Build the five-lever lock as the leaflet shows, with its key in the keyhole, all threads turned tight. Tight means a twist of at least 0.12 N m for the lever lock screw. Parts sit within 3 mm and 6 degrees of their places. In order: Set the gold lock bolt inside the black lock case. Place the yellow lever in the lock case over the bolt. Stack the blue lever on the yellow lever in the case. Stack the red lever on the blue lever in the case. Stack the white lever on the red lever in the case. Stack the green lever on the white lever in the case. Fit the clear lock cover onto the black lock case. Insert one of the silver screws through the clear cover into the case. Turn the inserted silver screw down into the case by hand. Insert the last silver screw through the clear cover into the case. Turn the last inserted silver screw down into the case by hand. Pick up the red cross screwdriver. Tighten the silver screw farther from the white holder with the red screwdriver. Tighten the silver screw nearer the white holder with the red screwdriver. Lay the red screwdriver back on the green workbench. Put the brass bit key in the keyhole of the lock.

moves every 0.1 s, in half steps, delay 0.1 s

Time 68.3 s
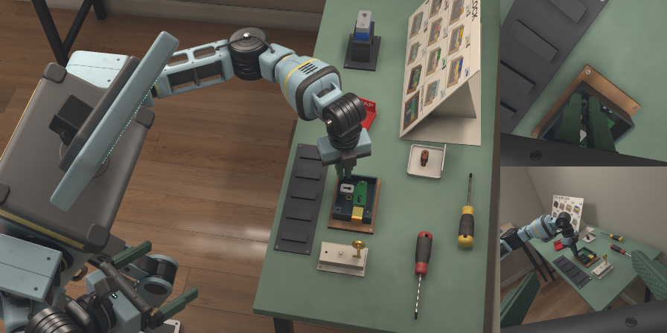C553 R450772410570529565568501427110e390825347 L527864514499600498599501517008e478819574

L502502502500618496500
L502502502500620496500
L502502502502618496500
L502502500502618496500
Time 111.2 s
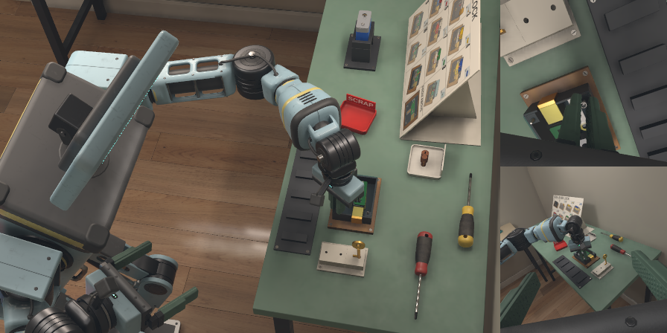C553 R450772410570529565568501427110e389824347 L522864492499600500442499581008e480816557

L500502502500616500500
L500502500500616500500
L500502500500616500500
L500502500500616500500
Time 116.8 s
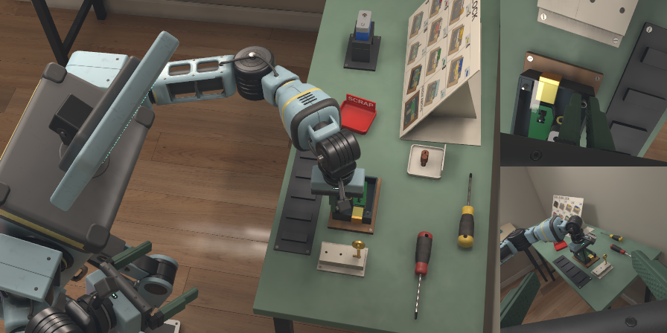C553 R450772410570529565568501427110e389825347 L522865492499600500407499537008e481817557

L500502500500616500500e500494500
L500502502500616500500
L500502502500616502500
L500502502500616502500
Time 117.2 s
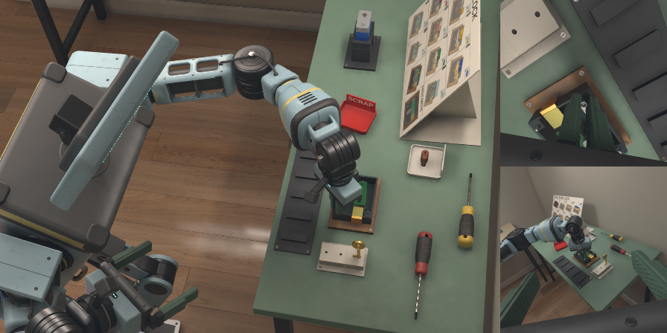C553 R450772410570529565568501427110e389825347 L522865492499600500466499594008e480816557

L500502500500616500500
L500502500500616500500
L500502500500616500500
L500502500500580500510
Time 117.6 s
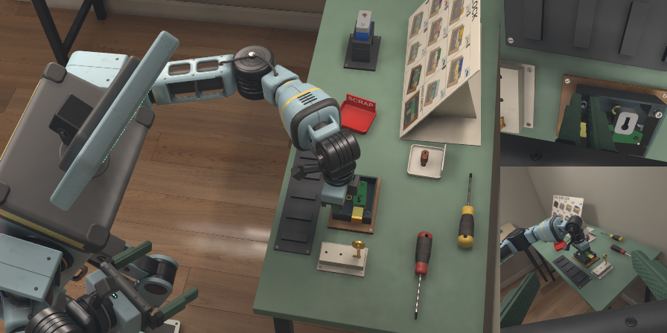C553 R450772410570530565568501427110e389825347 L522865492499600500549500587008e481817557

L500502500500494502507
L498502500500420502500
L498502500500388500500
L498502500500382500500
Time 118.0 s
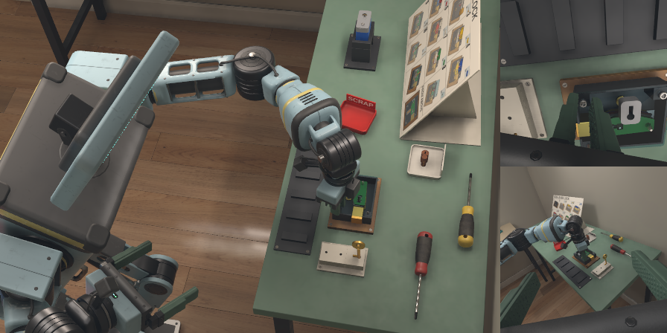C553 R450772410570530565568501427110e389825347 L522865492498600500545500589015e481817556

L500502502500382500500e502496498
L500502500500384502500
L498502500500384502500
L500502502500384500500
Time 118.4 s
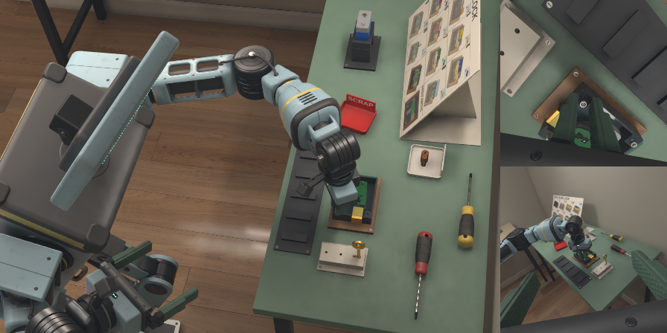C553 R450772410570529565568501427110e389825347 L522865492498600500453499588015e481817557

L502502502500384500500
L502502502500384500500
L500502500502384500500
L500502502502384502500
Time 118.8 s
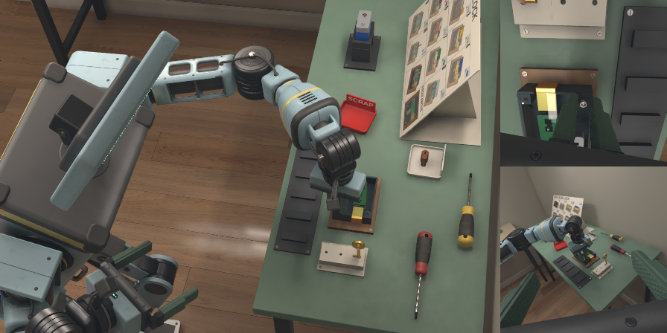C553 R450772410570530565568501427110e389825347 L522865492499600500402499522015e481817557

L500502502500384502500e500494500
L500502502500384500500
L500502502502414500500
L498502500502460500500
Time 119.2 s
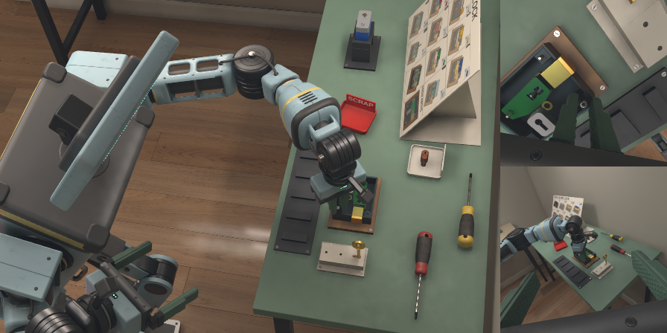C553 R450772410570529565568501427110e389824347 L522865492499600500418499443015e480816557

L498502500500490502500
hold
L500502500500500500500
L500502500500472500500
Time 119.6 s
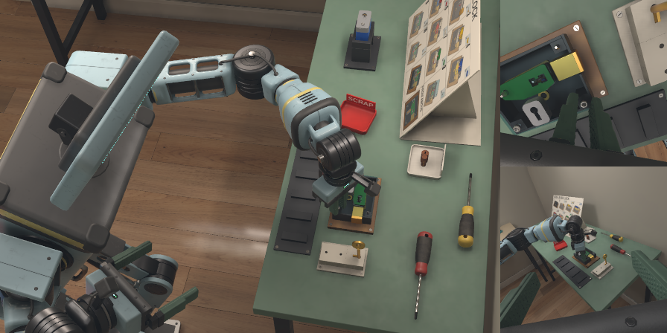C553 R450772410570529565568501427110e389824347 L522865492498600500424499435015e480816557

L500502500500426500500
L498502500500396502500
L498502500500386502500
L498502500500384502500
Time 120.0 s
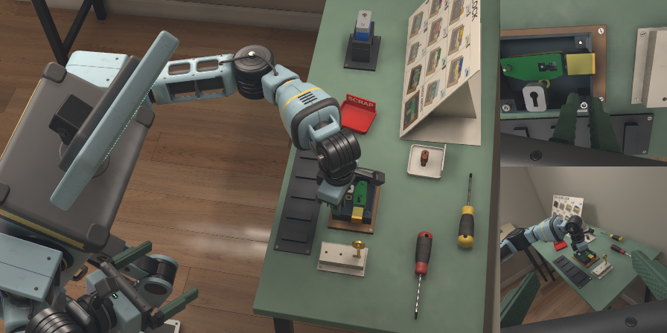C553 R450772410570530565568501427110e389824347 L522865492499600500461500408015e480816557

L498502500502384500500
L498502500502384500500
L498502500500384502500
L502502502500384500500e498496504
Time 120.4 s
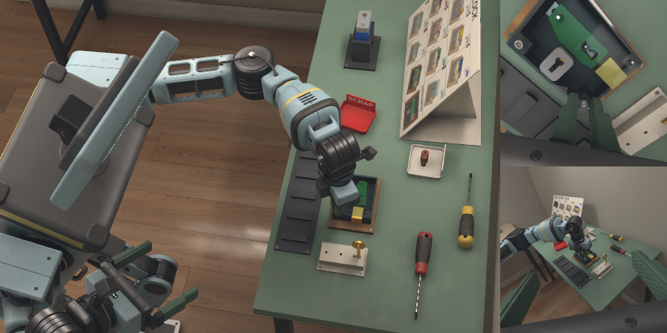C553 R450772410570529565568501427110e389824347 L521865492499600501543501410015e481816557

L502502502500384500500
L502502502500384500500
L500502500500384502500
L498502498500400502485
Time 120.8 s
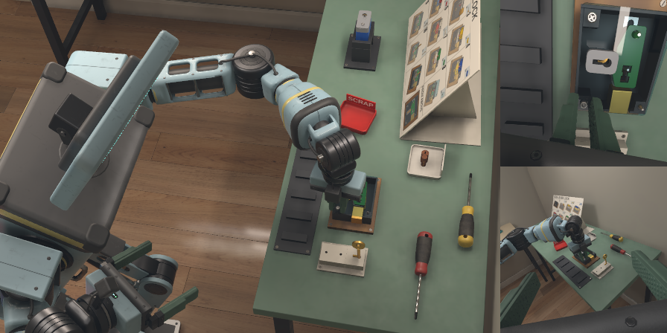C553 R450772410570530565568501427110e389824347 L522865493499600500596501473015e480816557

L498502498500478500500
L500502500500564500500
L500502500500608500500
L500502500500618500500
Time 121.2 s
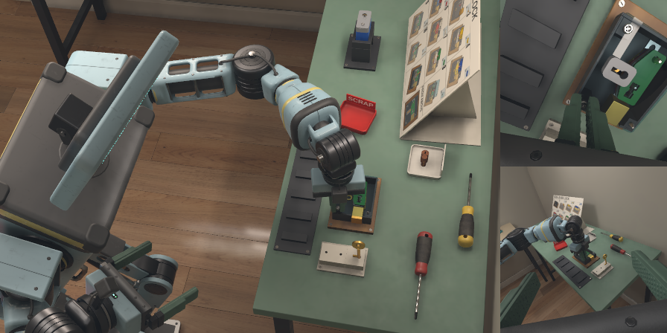C553 R450772410570530565568501427110e389824347 L522865492499600500598501482008e480816557

L500502500500618500500
L498502500500618502500
L498502500500620502500
L498502500500620500500
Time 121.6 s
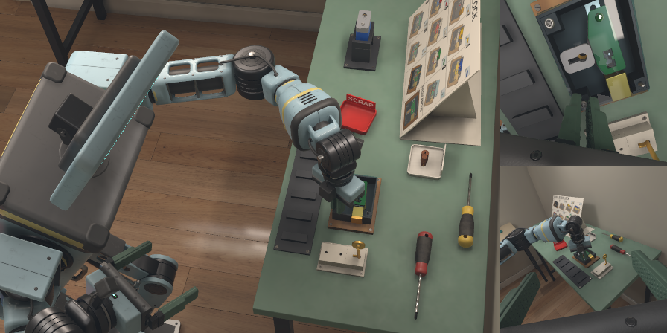C553 R450772410570529565568501427110e389824347 L522865492499600501561501420008e480817557

L498502500500618500500
L498502500500618502500
L498502500500620502500e498496502
L498502500500620500500
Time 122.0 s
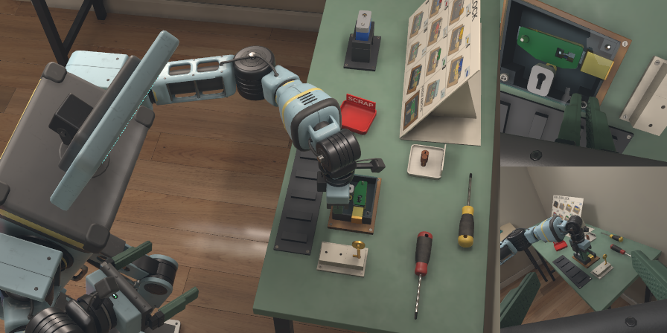C553 R450772410570529565568501427110e389824347 L522865492499600500480500402008e480817557

L498502500500620500500
L498502502500618502500
L498502502500618502500
L498502502500620500500
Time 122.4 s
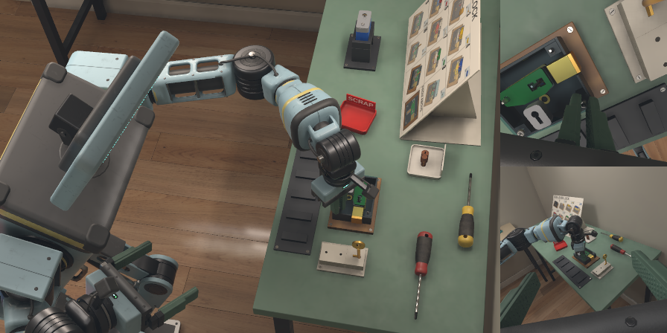C553 R450772410570529565568501427110e389824347 L522865492499600500408499460008e481816557

L498502502500620500500
L500502502500618502500
L500502502500618502500
L500502502500618500500
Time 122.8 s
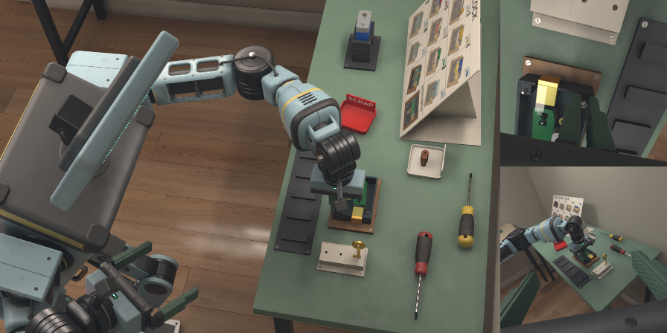C553 R450772410570529565568501427110e389824347 L522865492499600500406499533008e481817557

L500502502500620500500
L500502502500620500500
L500502502500618500500
L500502502500618502500
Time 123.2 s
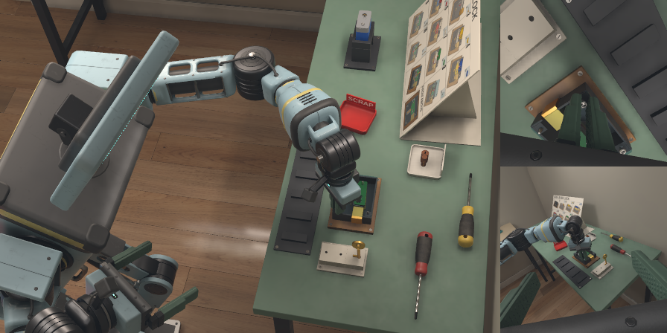C553 R450772410570529565568501427110e389824347 L522865492499600500473499596008e481817557

L500502500500620502500
L500502500500620500500
L500502500498616500510e500494502
L500502500500550500507
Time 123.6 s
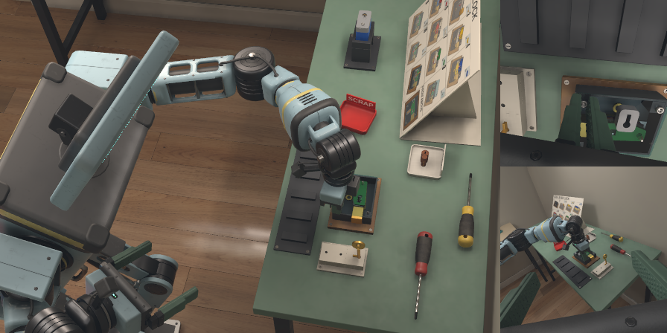C553 R450772410570529565568501427110e389824347 L522865492499600500555500584008e480817557

L500502500500460500500
L500502502500404502500
L500502502500388502500
L500502500500384500500
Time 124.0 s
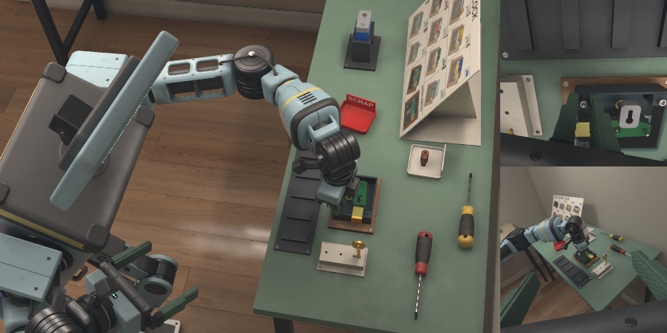C553 R450772410570530565568501427110e389824347 L522865492499600500527500596015e481816557

L498502500500384500500
L498502500500384502500
L498502498500384502500
L500502498500384500500
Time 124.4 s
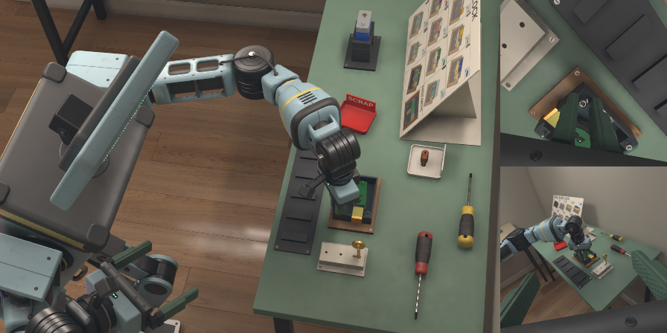C553 R450772410570530565568501427110e389824347 L522865493499600500454499589015e480817557

L502502502502384500500
L502502504500398500500
L502502502500440500500
hold
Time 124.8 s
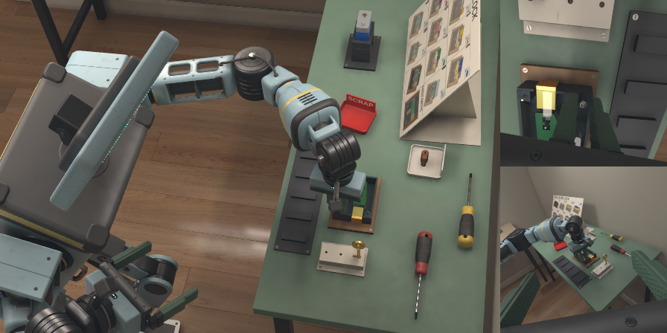C553 R450772410570529565568501427110e389824347 L522865492499600500404499528015e481817557

hold
L500502502502452500500e498494502
L500502502502406500500
L500502502500388500500
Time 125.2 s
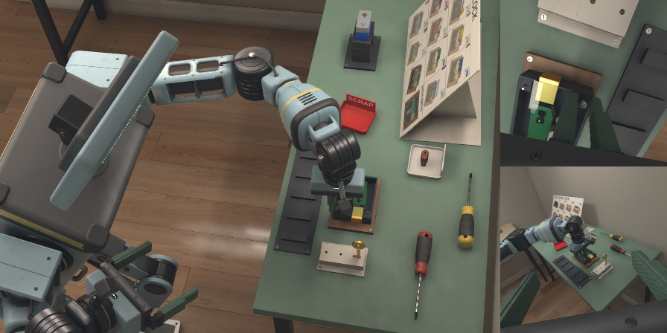C553 R450772410570529565568501427110e389824347 L522865492499600500400499496015e480816557

L500502502500384500500
L500502502500384502500
L500502502500384502500
L498502500500384502500
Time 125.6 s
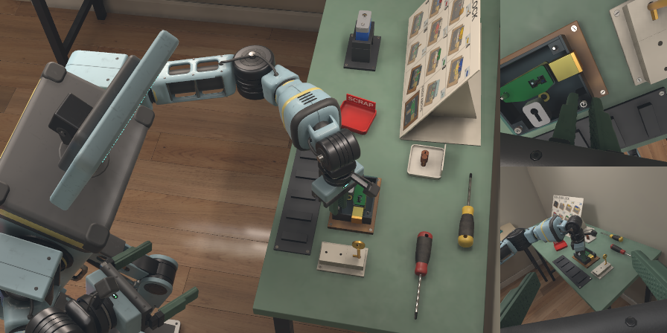C553 R450772410570530565568501427110e389824347 L522865492499600500437499423015e480817557

L498502500502384500500e500494500
L498502500502384500500
L498502500500384502500
L502502500500384500500
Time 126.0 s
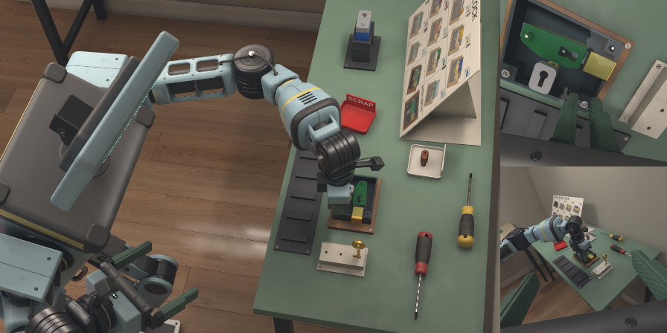C553 R450772410570529565568501427110e389825347 L521865492499600500517501401015e480816557

L502502500500384500500
L498502500500384502500
L498502500500384502500
L500502500500384500500
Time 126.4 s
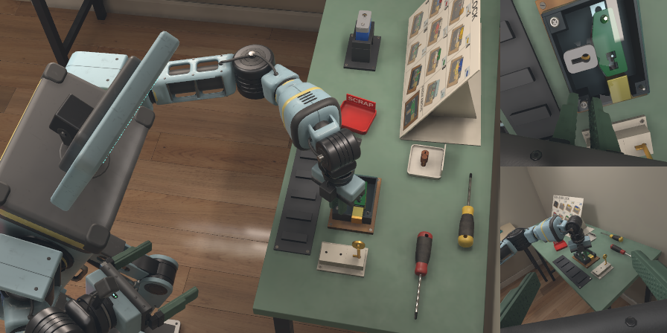C553 R450772410570530565568501427110e389825347 L522865493499600500579501439015e481816557

L502502502502384500500
L500502502500412500485
L500502500500498500500
L500502500500576502500
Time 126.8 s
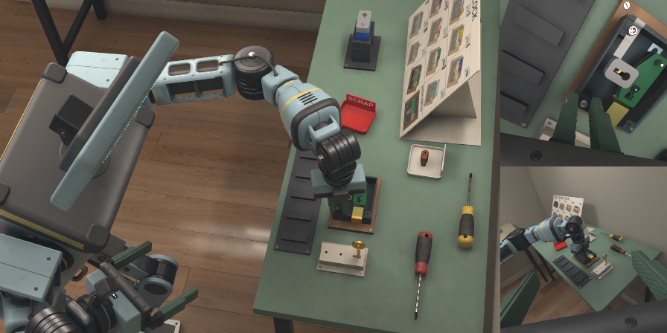C553 R450772410570529565568501427110e389825347 L522865492499600500599501513009e481817557

L500502500500610500500e498494502
L500502500500618500500
L500502500500620500500
L500502500500618500500
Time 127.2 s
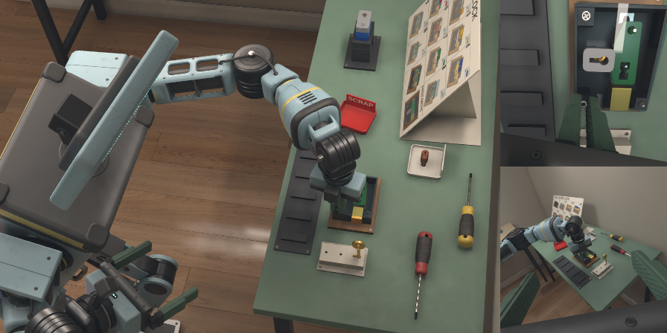C553 R450772410570530565568501427110e389824347 L522865492499600500579501439008e480816557

L500502500500616500500
L500502500500616502500
L500502500500616502500
L500502500498618500500
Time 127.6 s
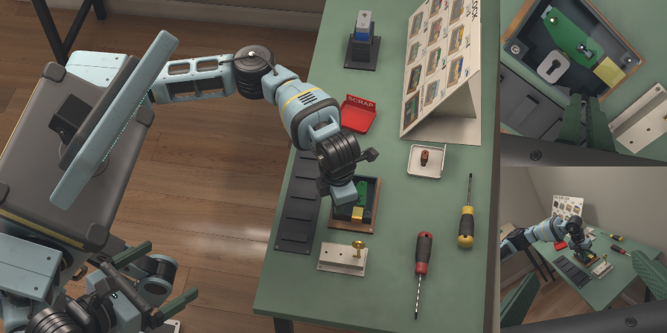C553 R450772410570529565568501427110e389824347 L522865492499600501517501401008e480816557

L498502500498618500500
L498502500500616500500
L500502500500618500500
L500502500500618500500
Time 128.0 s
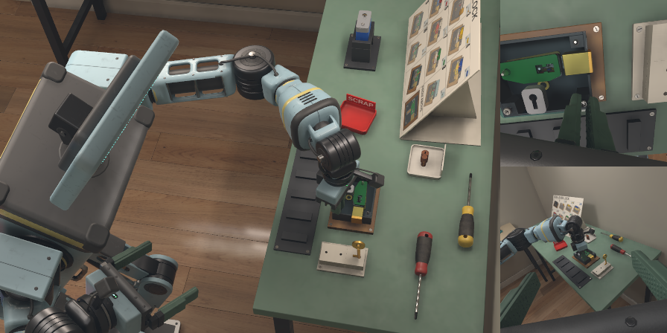C553 R450772410570530565568501427110e389824347 L522865492499600500437500422008e480816557

L500502500500616500500
L500502500500616502500
L500502500500618502500
L500502500498618500500
